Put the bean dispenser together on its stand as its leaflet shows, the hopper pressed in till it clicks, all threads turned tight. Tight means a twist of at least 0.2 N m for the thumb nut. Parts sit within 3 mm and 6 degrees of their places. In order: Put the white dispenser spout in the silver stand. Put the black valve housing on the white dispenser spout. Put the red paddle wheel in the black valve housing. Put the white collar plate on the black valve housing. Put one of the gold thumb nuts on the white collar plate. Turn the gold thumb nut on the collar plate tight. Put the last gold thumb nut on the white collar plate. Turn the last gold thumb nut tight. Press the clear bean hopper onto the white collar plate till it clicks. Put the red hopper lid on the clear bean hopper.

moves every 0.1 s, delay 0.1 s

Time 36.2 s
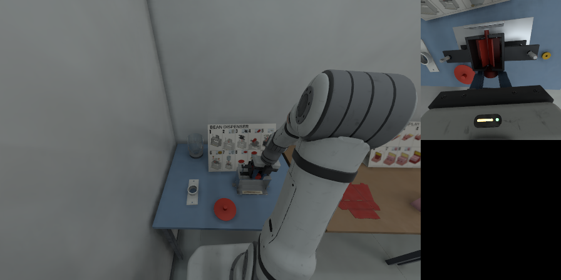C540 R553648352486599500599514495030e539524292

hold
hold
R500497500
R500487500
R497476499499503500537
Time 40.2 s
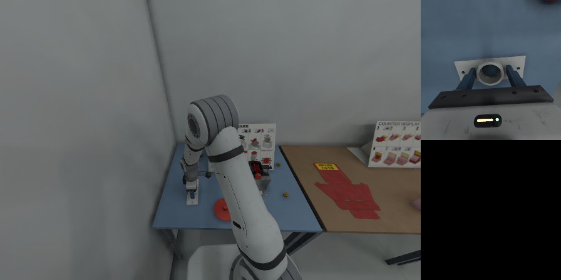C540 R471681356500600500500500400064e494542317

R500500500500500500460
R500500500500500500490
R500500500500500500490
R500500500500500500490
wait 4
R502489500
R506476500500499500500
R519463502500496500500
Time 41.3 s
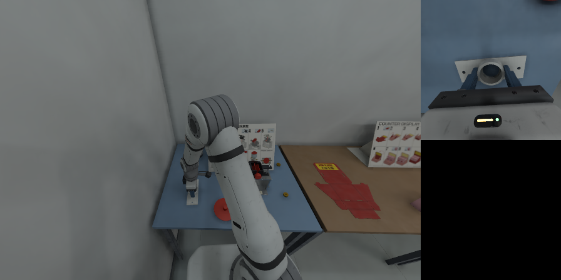C540 R471680356500600500500500400056e495541315

R533455503500493500500
R543452504500489500500
R547451503500486499500
R548451503500482499500
R548451503500479499500
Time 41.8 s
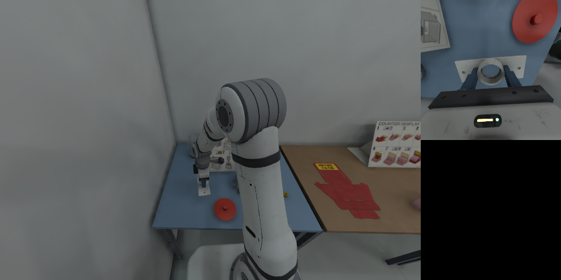C540 R488657357499600500516500401056e511528301

R548451503500475499500
R549452503500471499500
R553457505500467499500
R558465507500463499500
R562476509500460499500
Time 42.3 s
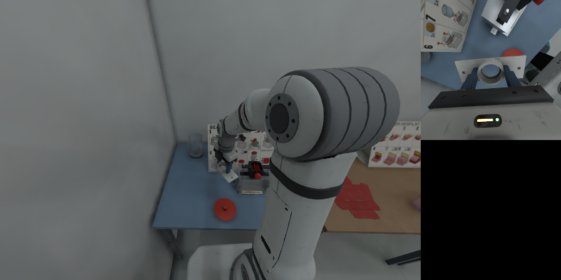C540 R514633358499600500559501419056e525521283

R565486511500458499500
R564495512500459498500
R559502511500462498500
R545507509500471499500
R530508506500481499500
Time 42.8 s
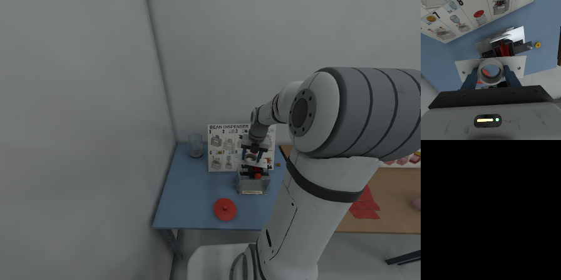C540 R546626362499600500598501478056e532521283

R514509503500491499500
R504508501
R501506500500499500500
R500504500
R500502500
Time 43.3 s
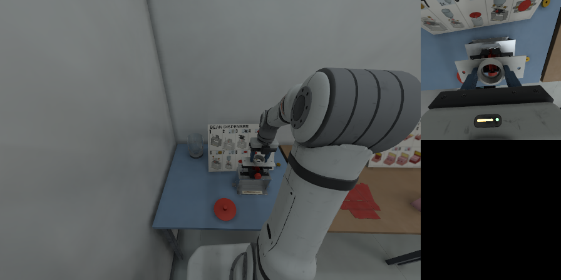C540 R554630363500600500600500496056e534522288

hold
R500500500
hold
R500500500
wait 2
R500503500
R501507501
R501509501500500499500
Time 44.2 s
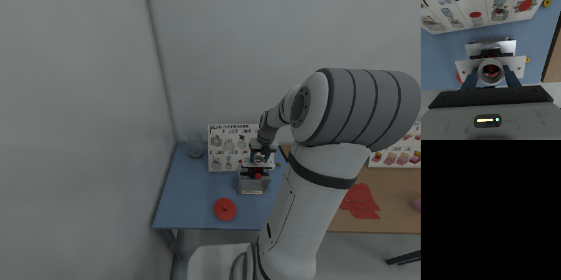C540 R554631364500600500600500496056e535522288

R500509500
R499510499
R500511500
R500510500
R500506500
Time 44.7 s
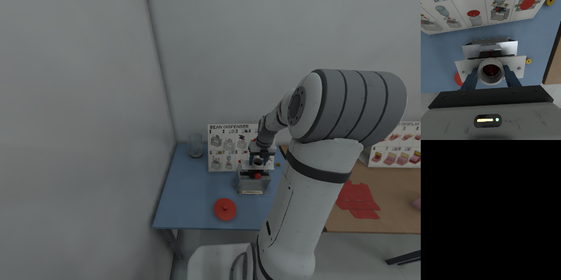C540 R554636364501600500600499496056e535523291

R500503500
hold
hold
R501501500501500500512
hold
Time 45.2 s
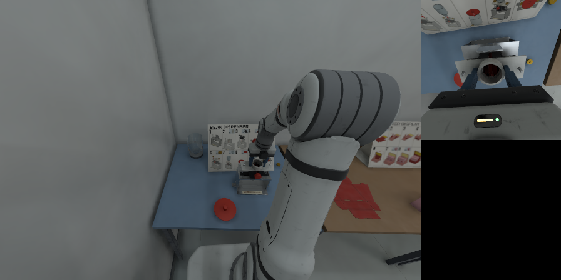C540 R554638364500600499600500496056e535524293

hold
R500501500
hold
hold
R500495500
R500484500
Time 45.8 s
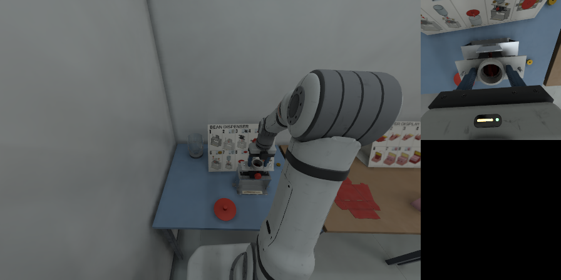C540 R554638364500600500600500496068e535523292

R510475494500494500479
R527472483500484500500
R543484475500474500500
R550505473500467499500
R549528477499463499500
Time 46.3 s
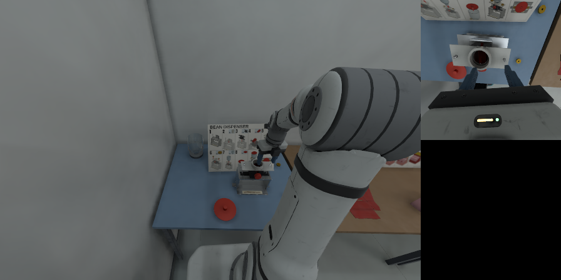C540 R564628358500600501599500517057e536521284

R545544483499461499500
R541552488499461499500
R539555491500461499500
R537555494500462499500
R534553495500464499500
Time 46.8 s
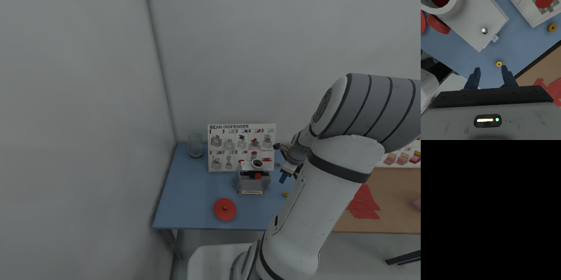C540 R586649348500600500565500576047e549526294

R527545496500471499500
R519533497500480499500
R511522499500488499500
R505514500500494499500
R502509500
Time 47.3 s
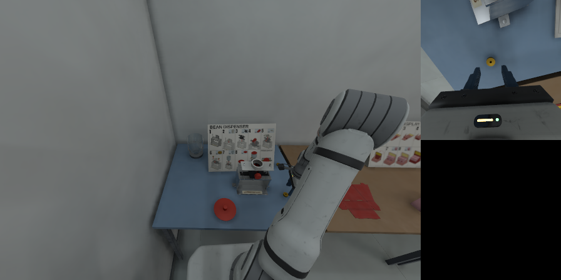C540 R599670346500600500525500597047e564536305

R500505499
R500503499501500500500
R500502500
R500501500500500500500
hold
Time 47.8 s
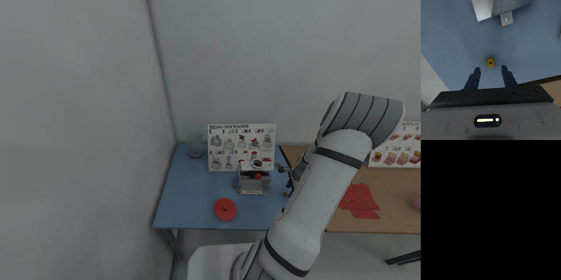C540 R599673346500600500523500597047e565537307

hold
R497510501
R494519501
R495523501
R498520500
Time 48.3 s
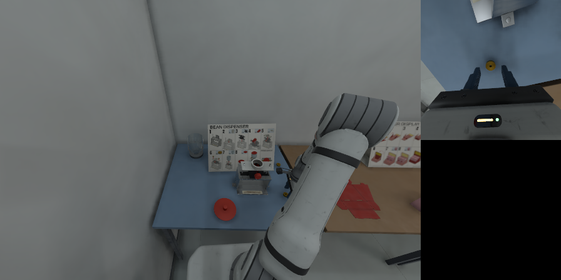C540 R598677347500600500523500597047e566539309

R499512500
R500504500
hold
R500500499500500500460
R500500500500500500460
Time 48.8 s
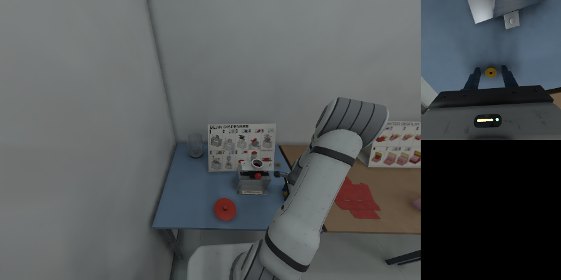C540 R598682347500600500523500597047e569542312

R500500500500500500460
R500500500500500500461
hold
hold
hold
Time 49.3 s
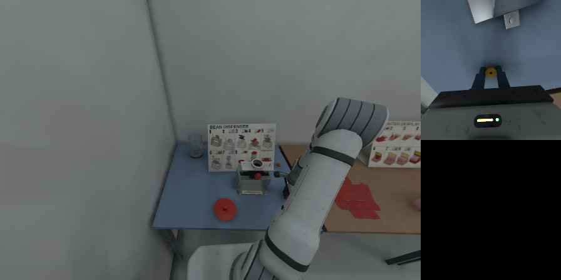C540 R597682347500600500523500597024e569542312

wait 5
R499488501500499500500
R498474502500496500500
R493455505500489500500
R488443508500481500500
R484436512500475500500
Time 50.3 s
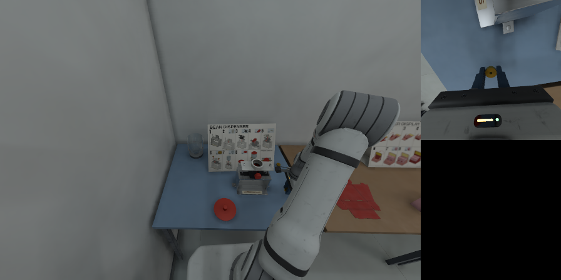C540 R595669348500600500512500599024e563537307

R482434513499471500500
R479435515499468501500
R476438516499465501500
R467449519500462500500
R459462520500461500500
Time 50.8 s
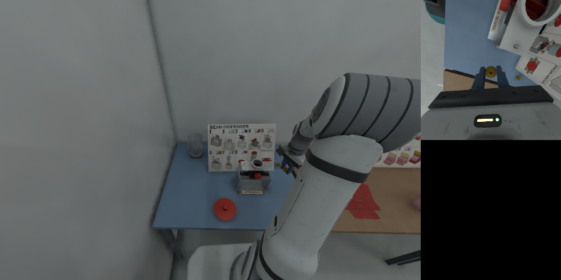C540 R585636356501600500457501590024e547525292

R461481517499468501500
R471497513499477501500
R484507507500488501500
R494509502
R499507500
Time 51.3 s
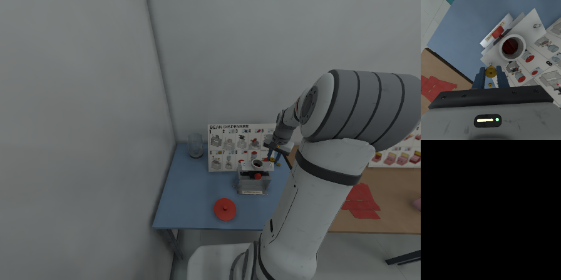C540 R570630363500600499423501564024e540523290

hold
R500502500
R500501500
R500501500
hold
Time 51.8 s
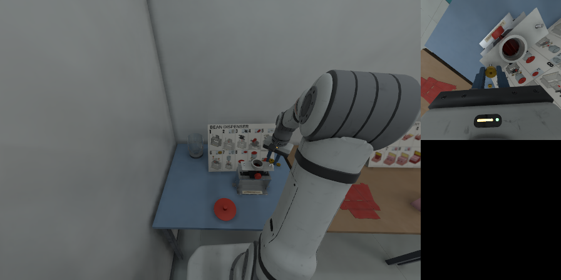C540 R570632363500600499423500564024e540524291

hold
hold
R500504499
R499508498
R499510499
R499509500
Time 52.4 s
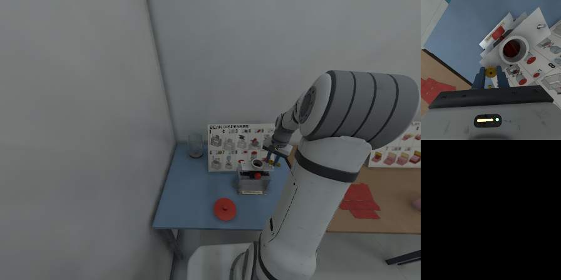C540 R570634362500600499423500564024e540524292

R500508500
R500507500
hold
hold
R500502500500523500500
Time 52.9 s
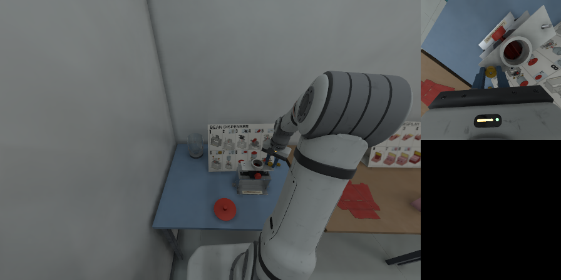C540 R570637363500600499423500564024e541525294

R500502500500546500500
R500502500500557500500
R500502500500557500500
R500502500500558500500
R500502499500558500500
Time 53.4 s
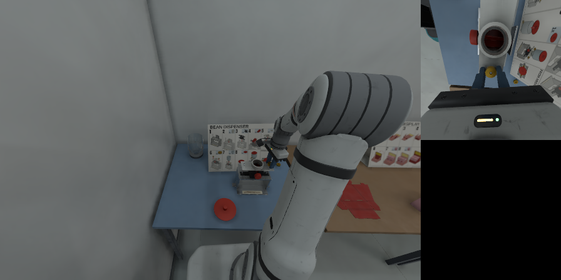C540 R570637363500600500496500600024e541524294

R500502499500558500500
R500502499500558500500
R500502499500558500500
R500502499500558500500
R500502498500558500500
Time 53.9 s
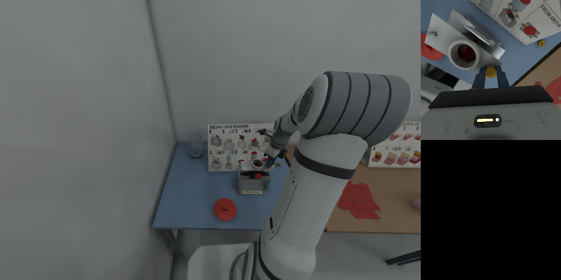C540 R570637363500600499584500554024e541525294

R500502498500558500500
R500502498500558500500
R500502498500558500500
R499502498500558500500
R499502498500558500500
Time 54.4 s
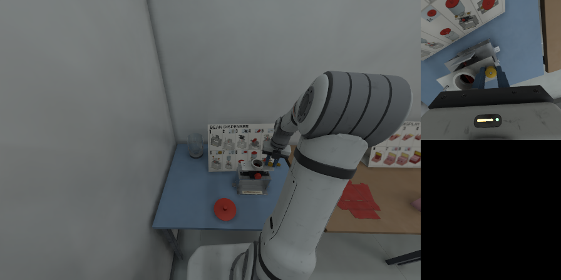C540 R570637363500600500589500455024e541525294

R499502498500557500500
R499502498500557501500
R498502499500558501500
R498502499500558501500
R498502499500558501500
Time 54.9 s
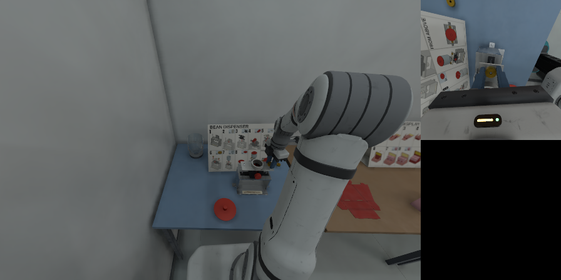C540 R570637363501600500507500400024e541525294

R498502499500558501500
R498502499500558501500
R499502500500558500500
R499502500500558500500
R499502500500557500500
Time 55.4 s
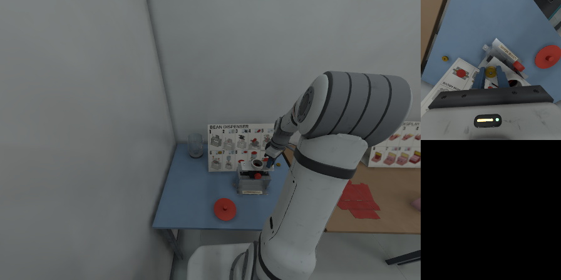C540 R570637363501600499418500443024e541525294

R499502500501551500500
R499502500501543500510
R499502500500529500500
R499502500500515500500
R500501500500506500500
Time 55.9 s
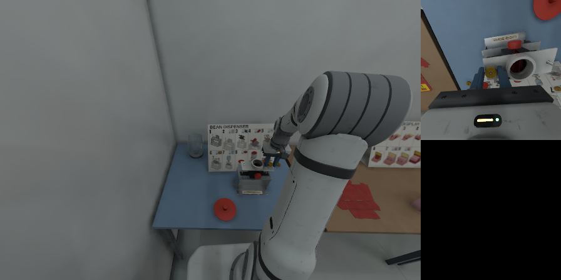C540 R570638362500600499401500513033e541525294

hold
hold
hold
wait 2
R500500500500477500500
R500500500500454500500
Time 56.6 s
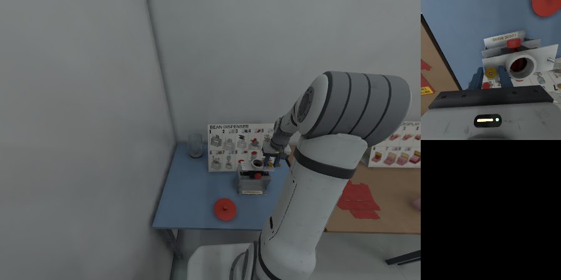C540 R570638362500600499401500513034e541525294

R500500500500443500500
R500500500500443500500
R500500500500443500500
R500499500500443500500
R500499500500442500500
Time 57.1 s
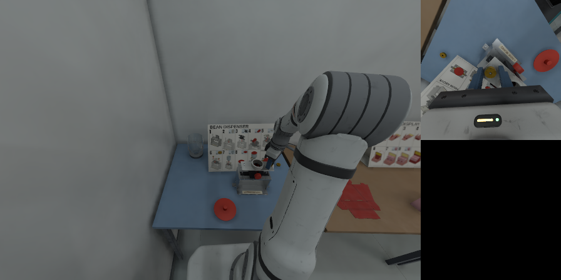C540 R570638362500600500437500423034e541525294

R500500500499442500500
R500500500499443500500
R500500500500443500500
R500500500500443500500
R500500500500443500500
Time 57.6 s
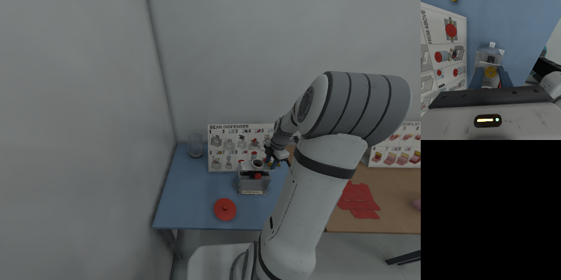C540 R570638362500600500535500406034e541525294

R500500500500443500500
R500500500500442500500
R500500500500442500500
R500500500499443500500
R500500500499443500500
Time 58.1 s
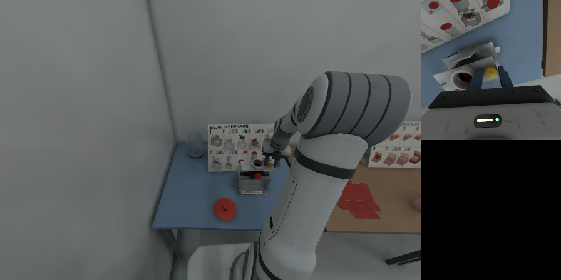C540 R570638363500600500599500483034e541525294

R500500500500443500500
R500500500500443500500
R500499499500443500500
R500499500500442500500
R500500500500443500500
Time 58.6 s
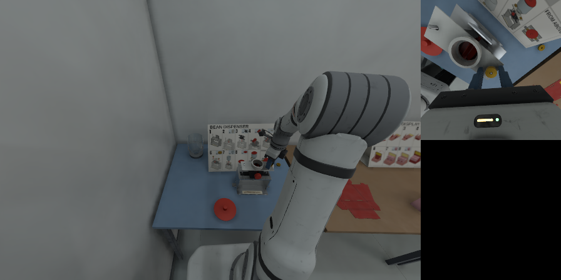C540 R570638362500600499565501576034e541525294

R500500500500443500500
R500500500500443500500
R500500500500442500500
R500500500500444500500
R500500500500449500500
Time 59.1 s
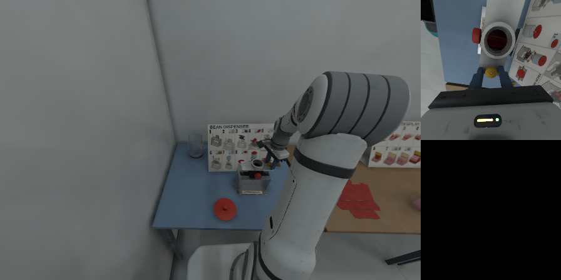C540 R570638363500600499467501594034e541525294

R500500500500458500466
R500500500500472500500
R500500500500486500500
R500499499500495500500
hold
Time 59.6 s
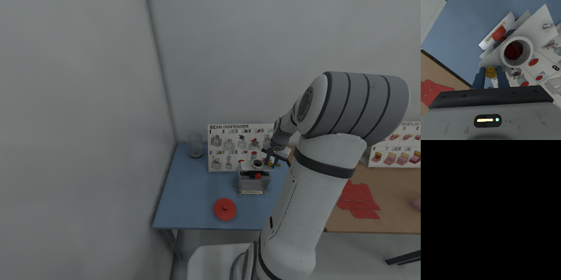C540 R570638363500600499423501564024e541525294

hold
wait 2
R500499500501523500500
R500499500501546500500
R500499500500556500500
R500499500500557500500
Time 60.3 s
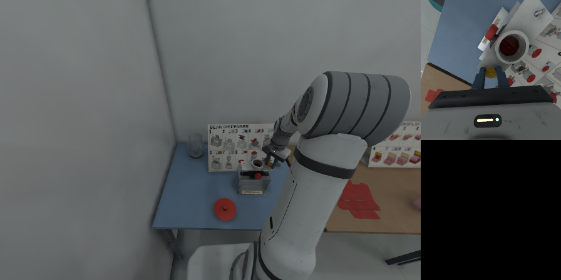C540 R570638362501600499446501584024e541525294

R500499500501557500500
R500499499501557500500
R500499499501557500500
R500499499500558500500
R500499499500558500500
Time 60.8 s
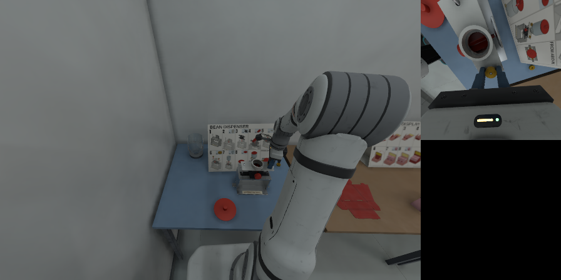C540 R570638362500600499545500589024e541525294

R500499499500557500500
R500499499500557500500
R500499499501557500500
R500499499501558500500
R500499499500558500500
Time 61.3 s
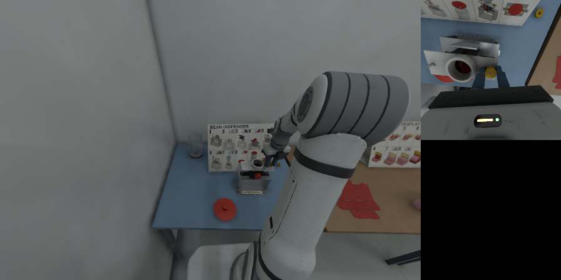C540 R570638363500600499600500506024e541525294

R499499499500557500500
R499499499500557500500
R499499499500557500500
R499499499500557500500
R499499499500557500500
